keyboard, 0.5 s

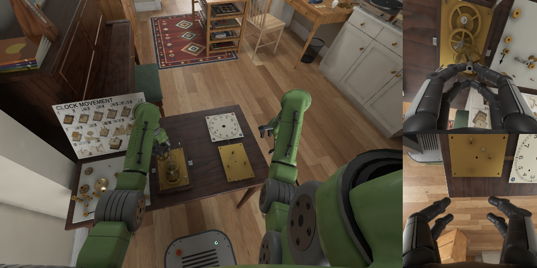R 303 655 403, 0 100 0, -22 0 98, 69, tips 18 -43 147, 18 42 147, -18 42 147, -18 -42 146. L -191 710 400, 0 100 0, -92 0 -39, 6, tips 19 10 146, 18 -12 146, -18 -5 145, -18 6 145. Base. Camera 862, 0 82 57, 100 0 0

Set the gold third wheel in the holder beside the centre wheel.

L> f6 x6 thumb 0 1 1 index -1 1 0
